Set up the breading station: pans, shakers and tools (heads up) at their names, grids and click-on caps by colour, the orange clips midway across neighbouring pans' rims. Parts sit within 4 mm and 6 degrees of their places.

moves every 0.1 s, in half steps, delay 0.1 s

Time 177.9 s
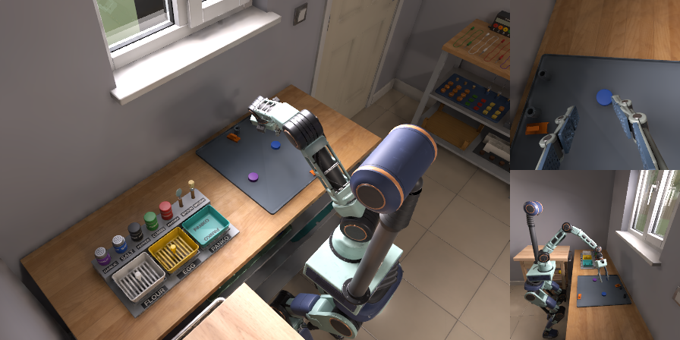C549 R528806573520585549592501461058e541703465

R531568534
R517556517
R508540506500500500500
R500520500
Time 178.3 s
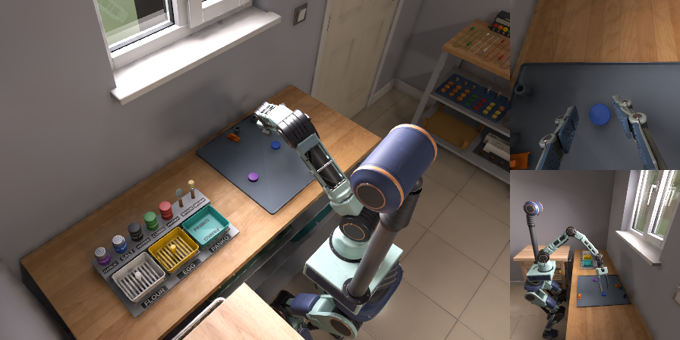C549 R534819580522584549590501456058e538711474

hold
hold
hold
R500512500
R500526500
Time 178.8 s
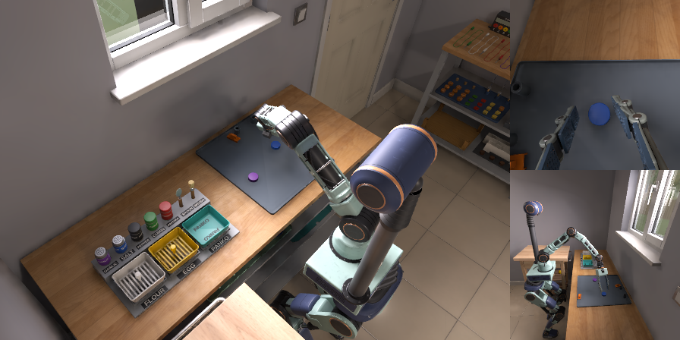C549 R534821580523584549590501456058e537713475

R501540502
R500544503
R498538501
R499526498
